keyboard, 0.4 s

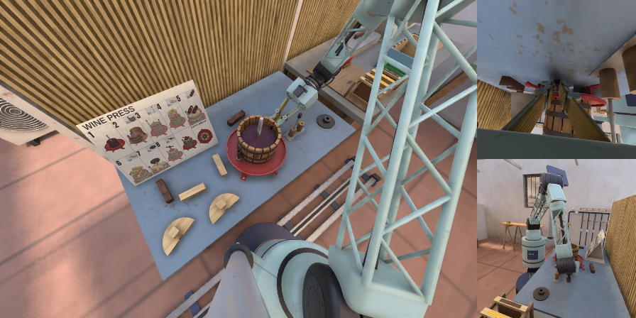R 167 655 512, -67 58 -47, 58 0 -82, 14. Base. Head 31 64. Camera 1445, 0 90 44, 100 0 0

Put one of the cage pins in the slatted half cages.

> d10 s3 e8 x8
